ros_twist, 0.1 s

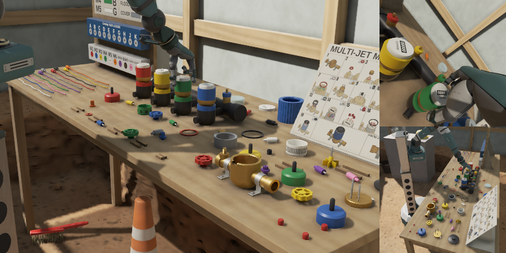R 549 -365 118, -6 -12 -99, 89 -47 0, 45, tips 16 6 124, 15 88 126, 6 44 74. Base. Camera -943 -1023 504, 87 37 -32, 39 -92 1

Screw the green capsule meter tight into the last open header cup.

twist: {linear: {x: 0.011, y: 0.013, z: -0.002}, angular: {x: -0.14, y: 0.08, z: 0.26}}
gripper: {position: 0.045}
thumb: {thumb_x: 0.000, thumb_y: 0.000, thumb_z: 0.000}
index: {index_x: 0.000, index_y: 0.000, index_z: 0.000}
middle: {middle_x: 0.000, middle_y: 0.000, middle_z: 0.000}
cmd_vel: {linear: {x: 0.000, y: 0.000}, angular: {z: 0.00}}
